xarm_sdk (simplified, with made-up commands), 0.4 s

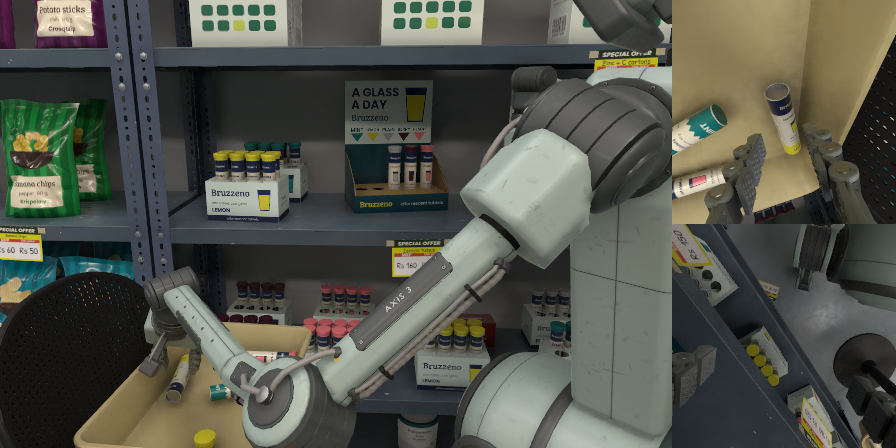R 356 -215 791, 0 0 -100, 0 100 0, 116. L 690 342 545, 54 -22 -81, 60 78 19, 39. Camera -111 674 1028, 72 -64 -26, -67 -75 0
right.set_servo_cartesian([355.7, -215.1, 790.9, 180.0, 0.0, -180.0])
right.set_gripper_position(850)
left.set_servo_cartesian([690.2, 342.5, 545.5, 166.9, 33.2, 135.2])
left.set_gripper_position(286)

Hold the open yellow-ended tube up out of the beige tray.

left.set_servo_cartesian([704.3, 332.5, 536.9, 166.7, 33.2, 135.0])
